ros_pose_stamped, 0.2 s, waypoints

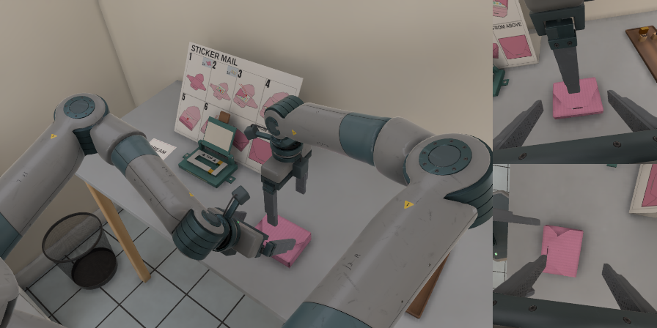R 612 -171 106, -2 1 -100, 95 -32 -3, 110. L 528 -141 101, 64 -22 -74, -32 -95 0, 128. Camera 34 -343 845, 65 30 -70, 33 -94 -10
right_pose: {position: {x: 0.6116, y: -0.1710, z: 0.1058}, orientation: {x: -0.813, y: -0.582, z: 0.006, w: 0.012}}
right_gripper: {position: 0.1101}
left_pose: {position: {x: 0.5277, y: -0.1411, z: 0.1015}, orientation: {x: 0.920, y: -0.150, z: 0.356, w: 0.060}}
left_gripper: {position: 0.1280}

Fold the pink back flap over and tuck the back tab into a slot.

right_pose: {position: {x: 0.6230, y: -0.1735, z: 0.1458}, orientation: {x: -0.813, y: -0.582, z: 0.011, w: 0.015}}
right_gripper: {position: 0.1100}
left_pose: {position: {x: 0.5156, y: -0.1369, z: 0.1395}, orientation: {x: 0.921, y: -0.149, z: 0.355, w: 0.060}}
